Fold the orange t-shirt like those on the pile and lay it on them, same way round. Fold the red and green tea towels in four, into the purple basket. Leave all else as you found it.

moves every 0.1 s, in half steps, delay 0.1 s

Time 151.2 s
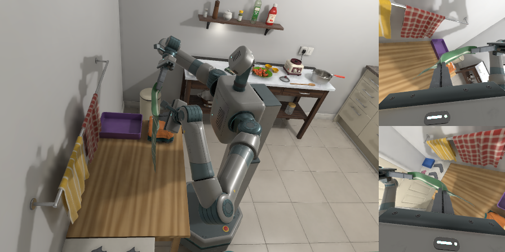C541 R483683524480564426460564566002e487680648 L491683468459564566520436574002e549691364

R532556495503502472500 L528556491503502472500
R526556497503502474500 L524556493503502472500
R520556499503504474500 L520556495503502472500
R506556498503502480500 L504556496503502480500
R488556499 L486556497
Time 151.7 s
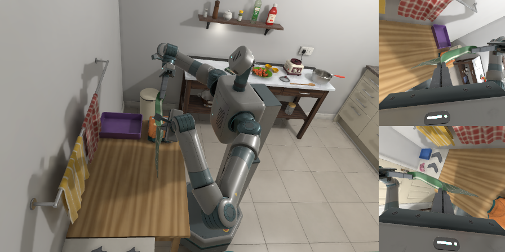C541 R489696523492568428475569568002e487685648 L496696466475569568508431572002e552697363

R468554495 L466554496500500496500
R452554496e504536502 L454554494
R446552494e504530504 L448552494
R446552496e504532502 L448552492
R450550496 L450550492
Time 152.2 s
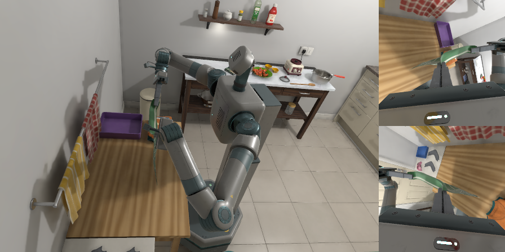C541 R480708521495569428477569568002e487693648 L487707465478569569506431572002e551704364

R450548496 L450550494
R450548494 L450548494
R448548494 L450548494
R448548494 L448546492
R448546494 L448546492
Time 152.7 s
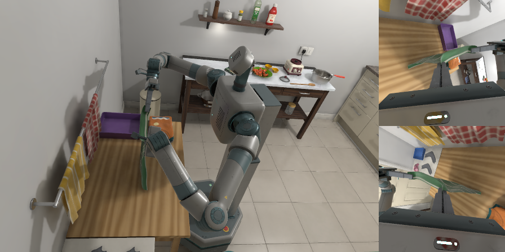C541 R468720520495569428477569568002e487701647 L475719463478569569506431572002e547711368

R448546494 L448546492
R448548496 L448548494
R448548496 L450548494
R450548494 L450548494
R450548494502502500500 L450548494
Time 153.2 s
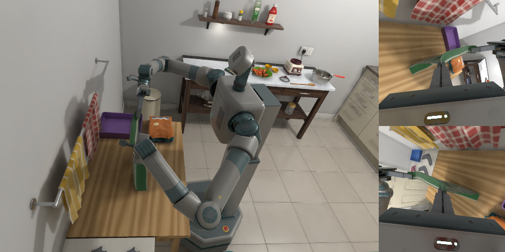C541 R457729519495569428477569568002e487706645 L464729462477569569506431572002e544716371

R450550494 L450550492498498500500
R450550496502502502500 L450550492
R452550496502502502500 L450550492e477514521
R452550496 L452550494498498500500e475516523
R452550496502502502500 L452550494496498500500e475516523
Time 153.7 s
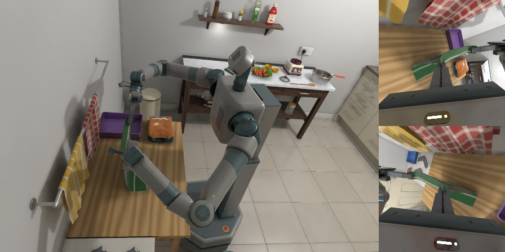C541 R446740517494570429477569569002e485711641 L453740461478570568506431572002e539721375

R454548494 L454548494e473516525
R456544496502502500500 L458544494
R462538496504502500500 L462540494
R468534497 L468536495498498500500
R474530497e491508482 L472530495
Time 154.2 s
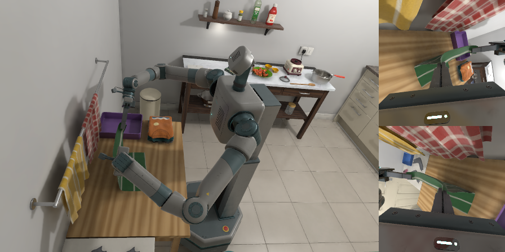C541 R436750516494571430477567570002e483716637 L443750459477571567506432573002e534724380

R478526499 L478526497
R482520499 L482520499
R486514499 L486516499498500500500
R490508498 L492508496
hold
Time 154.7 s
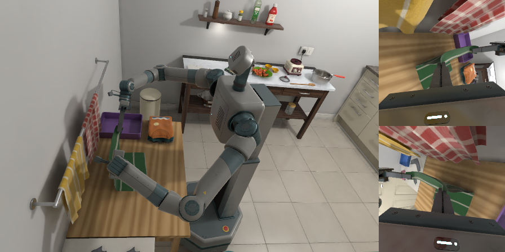C541 R431755516494571430477567571002e482718634 L438755459477571566505433574002e531726383

hold
L502498500
hold
hold
hold
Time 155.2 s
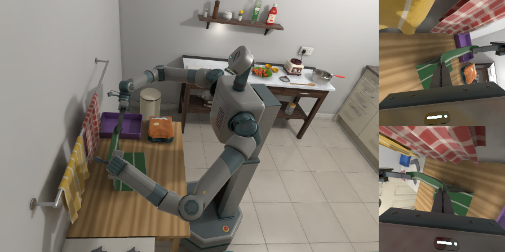C541 R431756516493571430477567571002e482718634 L438756459477572566505433574002e531726384

hold
hold
R502496502
hold
hold
R502498502
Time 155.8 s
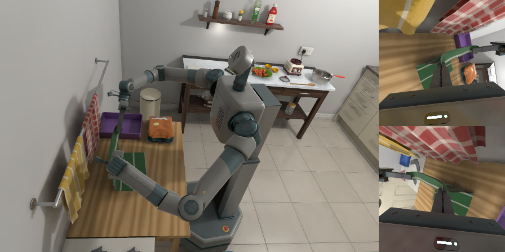C541 R431756516493571430477567571002e482718634 L438756459477572566505433574002e531726384

hold
hold
R496502502502500500500 L496502500498498500500
R486506503 L488508501
R476512503504498500500 L480514501498496498500
R470516503 L474520499496496498500
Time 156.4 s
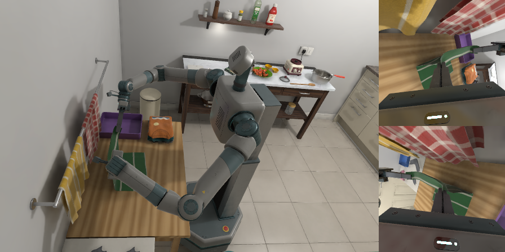C541 R429757516494572431477566571002e481718632 L436757459477572565505434575002e529726385

R468522503506498498500 L472524501494494496500
R468526505506500498500 L474528501494494496500
R474528507508500498500 L484530503494494494500
R484530509508498498500 L496532504494494494500
R503532512510498496500 L514532507492494492500
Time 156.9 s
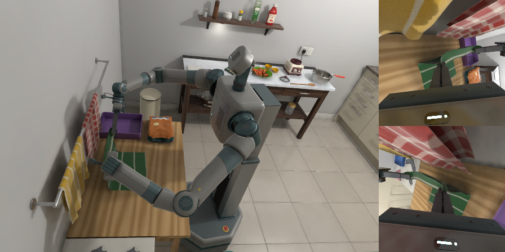C541 R423762517496574433477564573002e479719628 L431763459477575562500436577002e526726388

R521532515510500496500 L532530509492496492500
R539534516512500493500 L546530510492496490500
R551532518512500493500 L556530510494496490500
R555532516512500493500 L558530507492496490500
R553534514512500493500e507500512 L554530506494498492500
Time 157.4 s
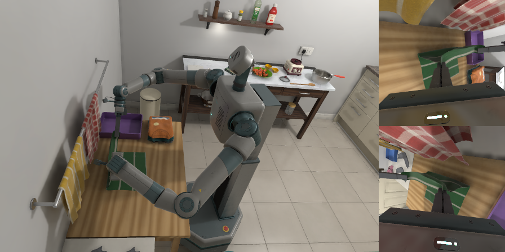C541 R428769519500579439479560577002e479720628 L438770462480579558494440580002e528728388

R551536512510500494500 L550532504492498492500
R546536510510502496500 L548534504494500492500
R546536510510502496500 L548534502492498492500
R546536510510502498500 L548536500492498492500
R546536510510500496500 L546536500492498492500
